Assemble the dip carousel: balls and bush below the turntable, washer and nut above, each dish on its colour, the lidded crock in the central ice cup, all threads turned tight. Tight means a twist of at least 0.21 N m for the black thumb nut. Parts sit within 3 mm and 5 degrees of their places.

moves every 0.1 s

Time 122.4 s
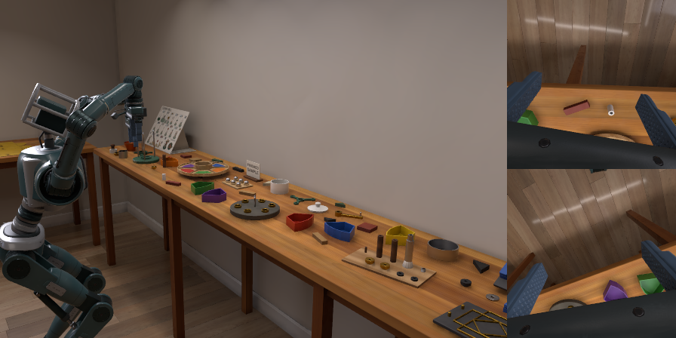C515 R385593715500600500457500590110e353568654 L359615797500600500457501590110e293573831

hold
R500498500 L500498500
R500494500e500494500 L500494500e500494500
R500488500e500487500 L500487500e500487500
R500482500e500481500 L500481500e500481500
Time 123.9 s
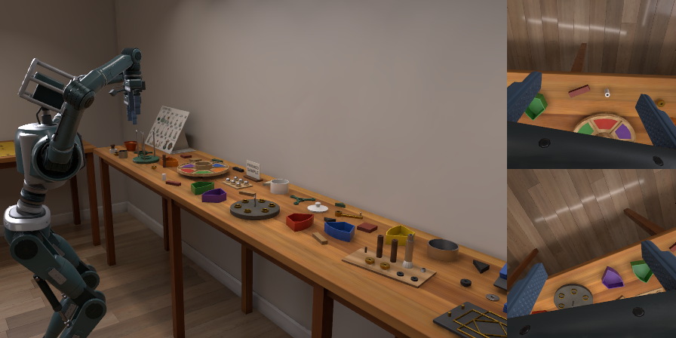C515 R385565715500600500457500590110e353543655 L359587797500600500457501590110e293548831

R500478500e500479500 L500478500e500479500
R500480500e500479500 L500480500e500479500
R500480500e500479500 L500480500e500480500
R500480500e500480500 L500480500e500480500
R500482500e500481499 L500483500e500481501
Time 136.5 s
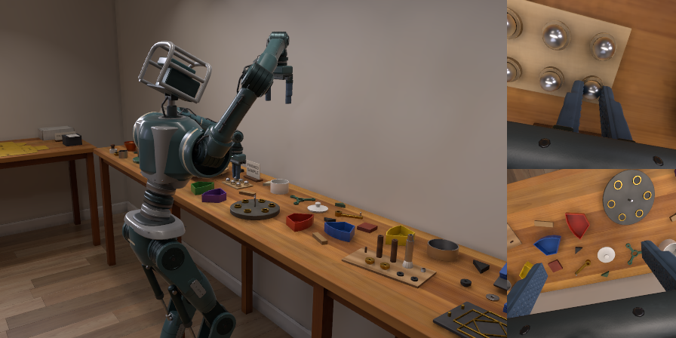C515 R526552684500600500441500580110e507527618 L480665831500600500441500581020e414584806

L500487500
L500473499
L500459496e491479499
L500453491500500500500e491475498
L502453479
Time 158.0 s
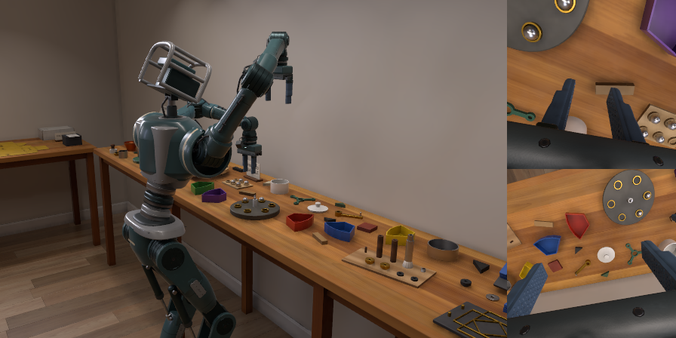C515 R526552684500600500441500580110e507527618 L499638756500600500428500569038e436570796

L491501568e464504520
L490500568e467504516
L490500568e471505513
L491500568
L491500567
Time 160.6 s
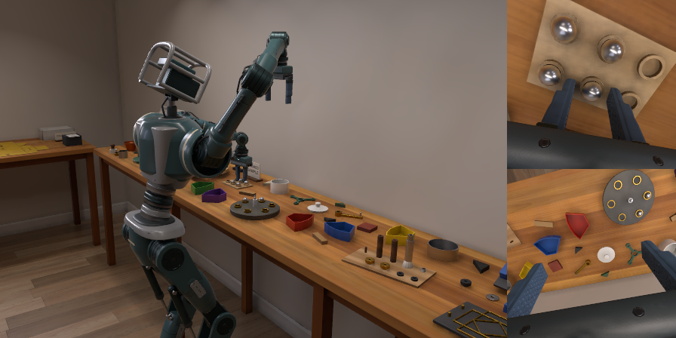C515 R526552684500600500441500580110e507527618 L487666822500600500428500569038e417588806

L500499500500500500462
hold
L500500500
hold
hold
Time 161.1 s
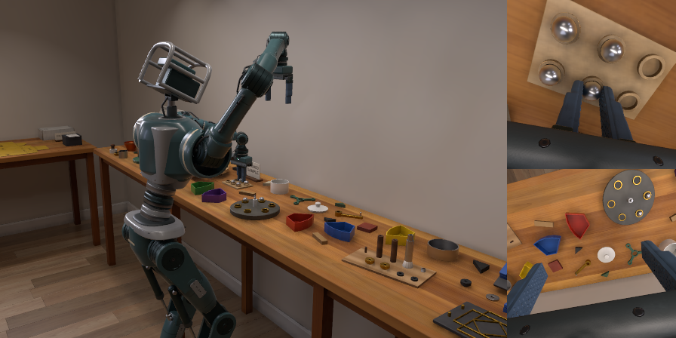C515 R526552684500600500441500580110e507527618 L487666822500600500428500569020e417588806

hold
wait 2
L500486500
L500472497
L500464482500504500500
L499467463500509500500
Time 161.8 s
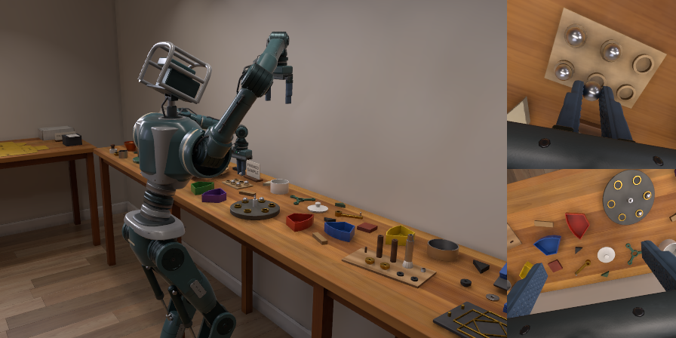C515 R526552684500600500441500580110e507527618 L487655816500600500431500572020e415584806

L498479445500513500500e496485500
L498494434500515501500e503488498
L498502428500517501500
L498502427499517500500
L497501427499517500500
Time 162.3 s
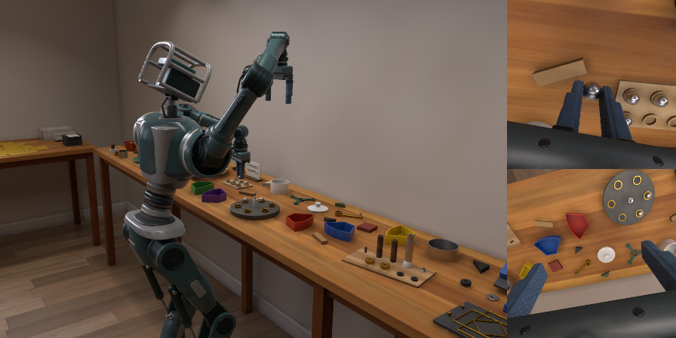C515 R526552684500600500441500580110e507527618 L487652781500600500454500589020e417579805

L497501427499517500500e529495489
L498502428500517500500
L498502428500517500500
L498502427499517501500
L498501428499516500500e545498471
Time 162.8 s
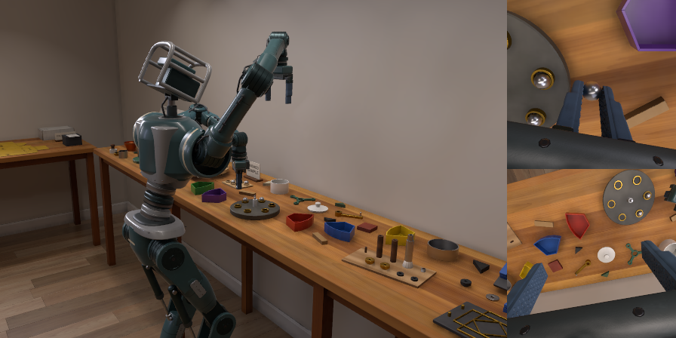C515 R526552684500600500441500580110e507527618 L487653742499600501484499599020e437578797

L498501431499516500500e545498465
L498500435499515500500
L499501447499512500500
L499501463500509500500
L500500481
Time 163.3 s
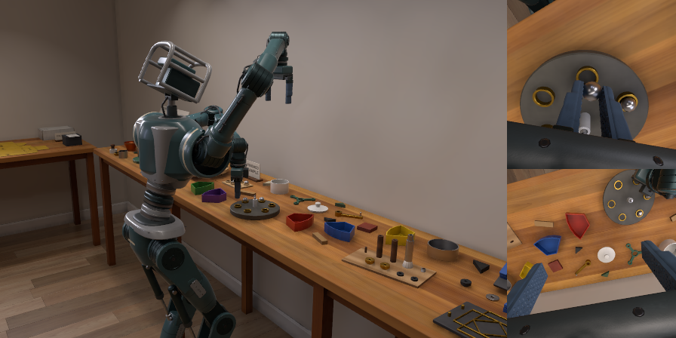C515 R526552684500600500441500580110e507527618 L487653714499600501506499600020e456578781

L500500494
L500500500499500500500
hold
hold
L501509501
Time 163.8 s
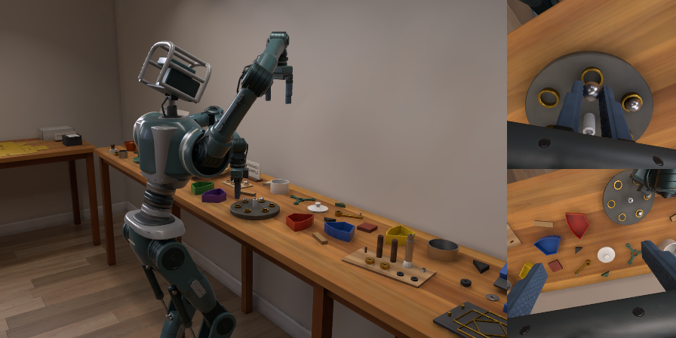C515 R526552684500600500441500580110e507527618 L487654714500600500506500600020e457579780

L502518501
L501521501
L501517500500500499500
L500510500
L500504500500500500514
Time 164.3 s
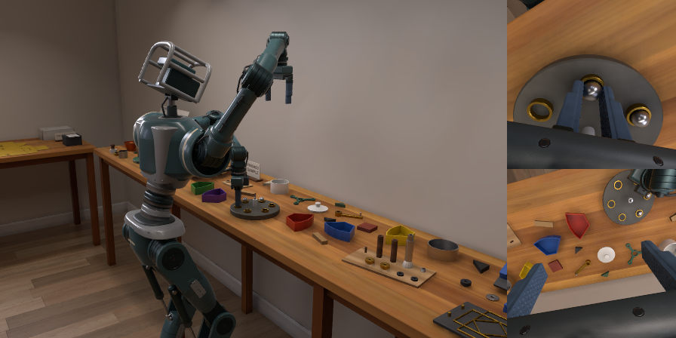C515 R526552684500600500441500580110e507527618 L488662714500600500506500600021e458584779

hold
L500500500
hold
hold
hold
L500487500500500500504e499488499
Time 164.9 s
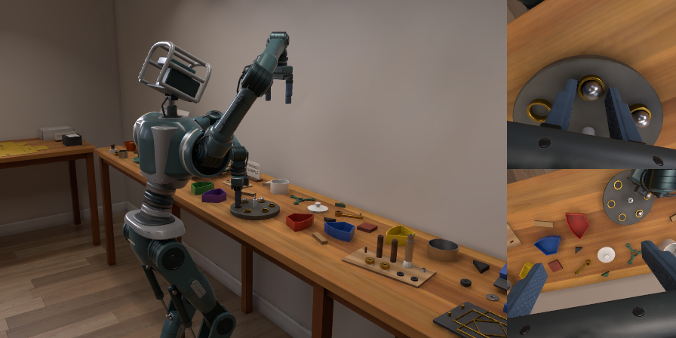C515 R526552684500600500441500580110e507527618 L488662714500600500506500600035e458584779

L500474503e495481503
L499468518500498500500
L497472535500496500500
L496485552500495500500
L495498563501494500500
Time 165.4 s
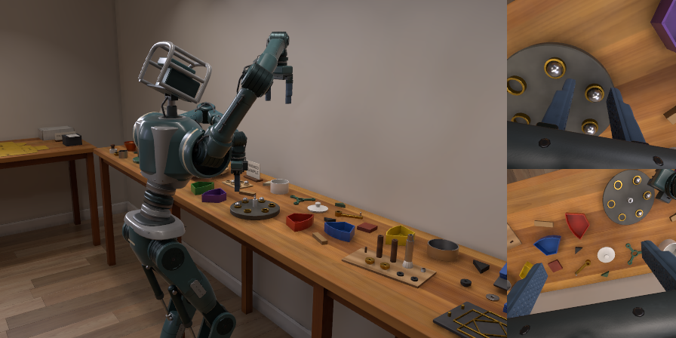C515 R526552684500600500441500580110e507527618 L486649727500600500501500600038e447576789

L495505568501494500500
L495505567500494500500e452502530
L495505567500493500500
L495505567500493500500
L495506568501493501500
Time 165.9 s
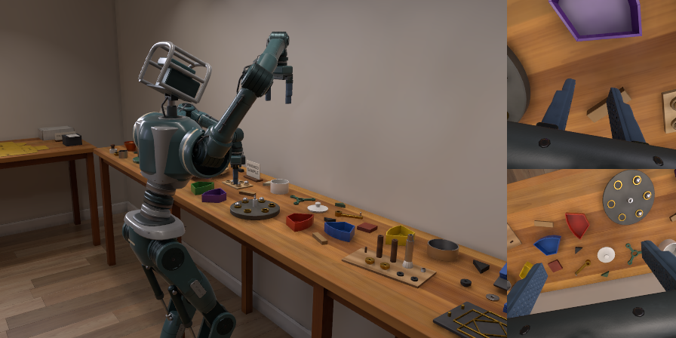C515 R526552684500600500441500580110e507527618 L482652767500600500488500599038e421578804

L496505568501493500500
L496505567500493500500e469504508
L495505567500493500500e476503505
L496505565501494500500e483503503
L496505560501494500500
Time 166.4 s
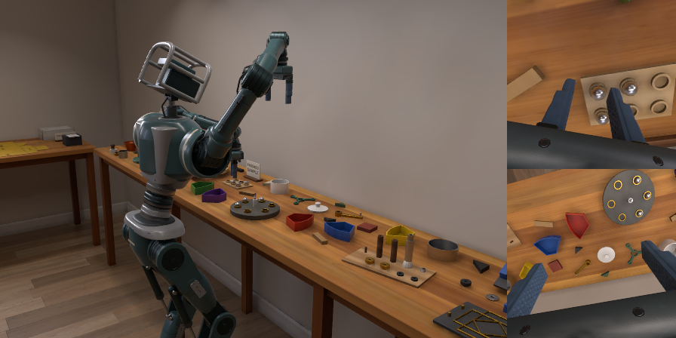C515 R526552684500600500441500580110e507527618 L479655802500600500476500597038e406581807

L497503548501495500500
L498502533500496500500
L499501517
hold
hold
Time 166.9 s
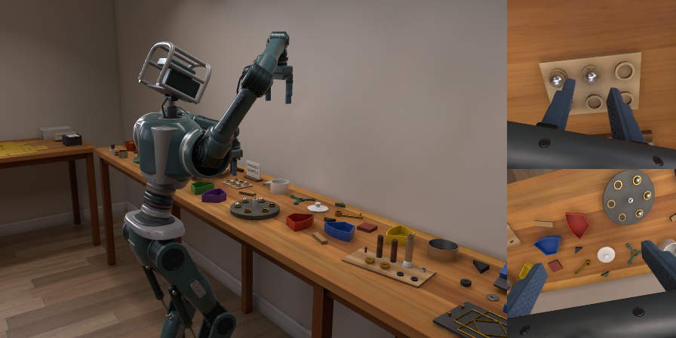C515 R526552684500600500441500580110e507527618 L477656814500600500471500596038e404583808

hold
hold
L501511500
L501522500
L501526500
L500522500
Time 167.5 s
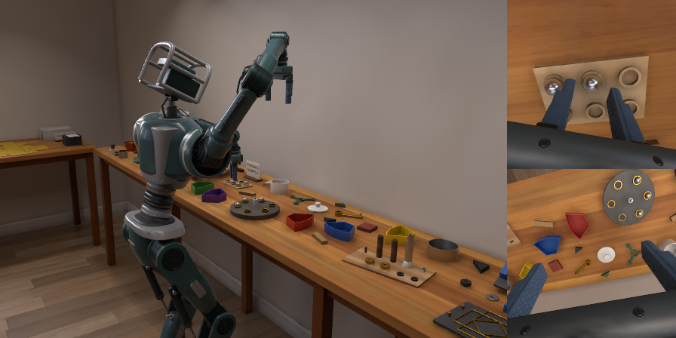C515 R526552684500600500441500580110e507527618 L478663814500600500472500596038e406586808

L500513500501500500500
L500505500
hold
L500500500500500500462
hold
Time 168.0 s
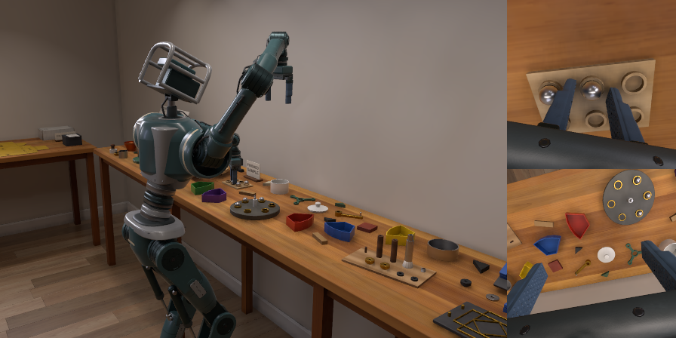C515 R526552684500600500441500580110e507527618 L478666814500600501472499596032e407588808

hold
hold
hold
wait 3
L500486500e499492500
L501471497e497487500
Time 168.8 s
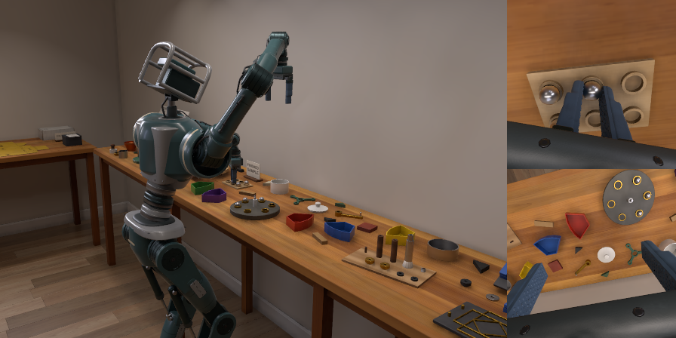C515 R526552685500600500440500580110e507527618 L478665814500600501472499596020e406586808

L507464484e500484499
L514468467e510484497
L522480451
L526493439
L528500435e540496489
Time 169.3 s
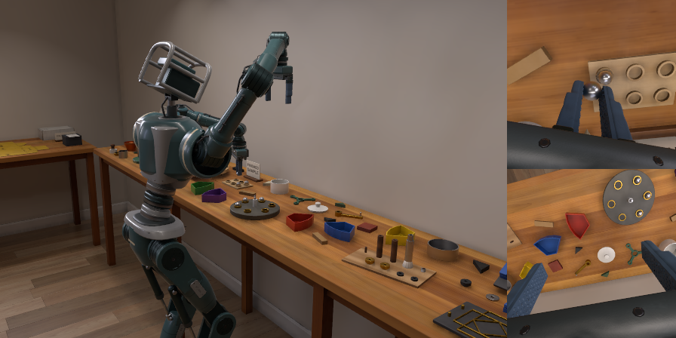C515 R526552684500600500441500580110e507527618 L487652795500600501472499596020e414580806

L529502434e544496485
L529502434e546497481
L528501434e548499476
L529500434e547500472
L529501434e547502467
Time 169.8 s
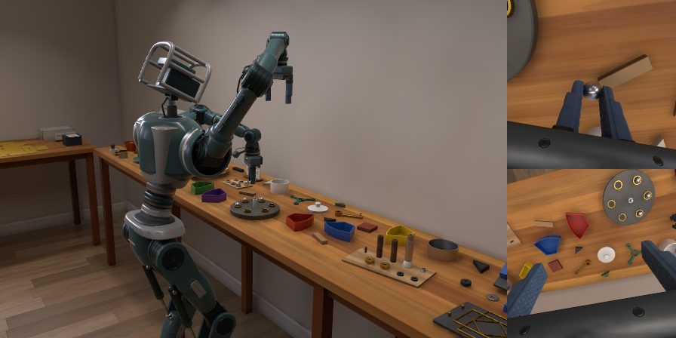C515 R526552684500600500441500580110e507527618 L503652760499600501472499596020e439579795

L529501434e546503462
L528501435e543504458
L527501436e539505455
L526501441e534506454
L521501452e525506461
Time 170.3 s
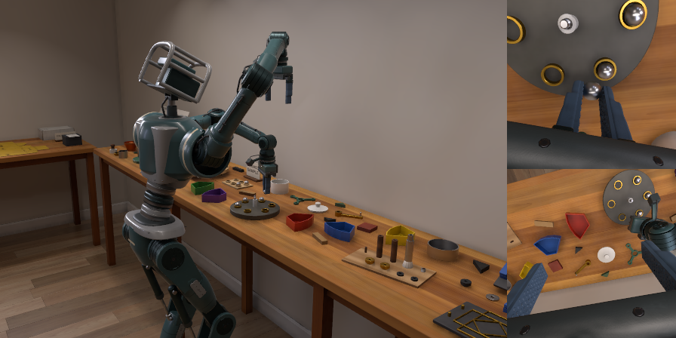C515 R526552684500600500441500580110e507527618 L519653727499600501472499596020e463581773

L515501466e516504471
L508500483499500499500
hold
hold
hold
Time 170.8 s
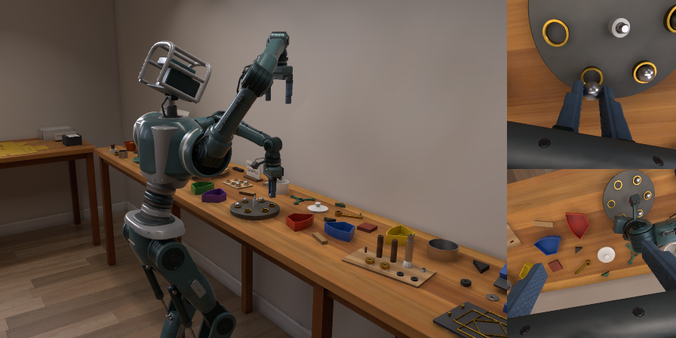C515 R526552684500600500441500580110e507527618 L523653717500600500472500596020e467582766

hold
L500500500
L500505500
L501514500
L501521501
L500521501
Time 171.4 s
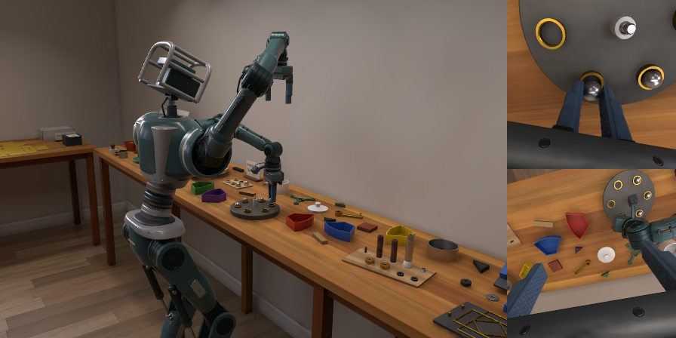C515 R526552684500600500441500580110e507527618 L523659718500600500472500596020e467585765

L500514500
L500506500
L500502500501500500514
hold
hold
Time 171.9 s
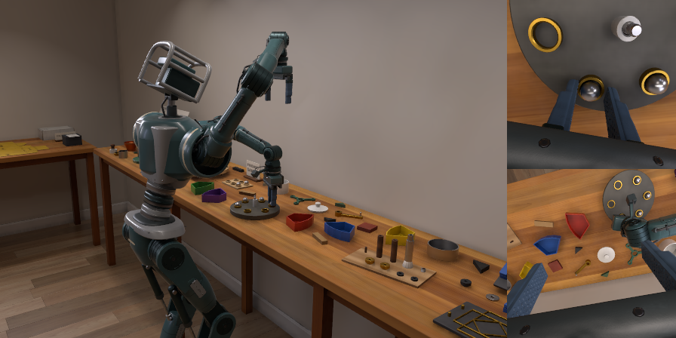C515 R526552684500600500441500580110e507527618 L523662718500600501472499596031e468587765

hold
hold
hold
hold
L500487500500500500504
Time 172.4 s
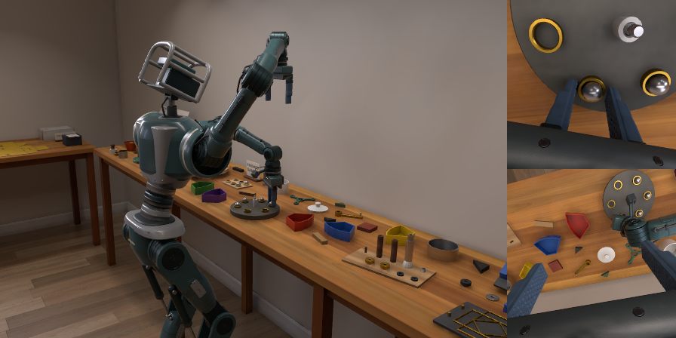C515 R526552684500600500441500580110e507527618 L523662718500600501472499596034e468588765

L500474503500499500500
L496468517500496500500e491479515
L491471532499492501500e483478527
L487484549499487500500
L484498559500484500500
